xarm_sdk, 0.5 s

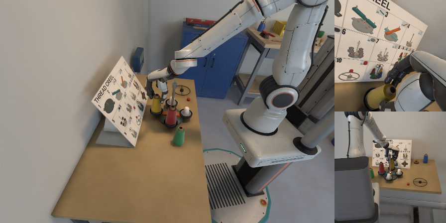R 522 -236 135, -2 -1 -100, 64 -77 0, 43, tips 21 33 176, 34 97 178, 9 97 179, -15 60 80, -31 59 72. Base. Camera 634 458 666, -18 -72 -66, -98 18 8
arm.set_servo_cartesian([522.3, -236.1, 135.0, -179.8, 1.4, 40.0])
arm.set_gripper_position(266)
arm.move_thumb(21.1, 32.7, 176.5)
arm.move_index(33.7, 96.7, 177.8)
arm.move_middle(9.0, 96.7, 178.5)
arm.move_ring(-14.7, 60.4, 79.9)
arm.move_little(-31.3, 59.1, 72.3)
base.move(0.0, 0.0, 0.0)

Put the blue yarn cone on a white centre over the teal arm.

arm.set_servo_cartesian([523.2, -237.1, 166.3, -179.2, 1.6, 40.0])
arm.set_gripper_position(325)
arm.move_thumb(21.1, 29.7, 176.5)
arm.move_index(33.7, 102.2, 177.8)
arm.move_middle(9.0, 103.9, 177.5)
arm.move_ring(-14.5, 57.7, 89.4)
arm.move_little(-30.4, 55.5, 83.1)
base.move(0.1, 0.0, 0.0)
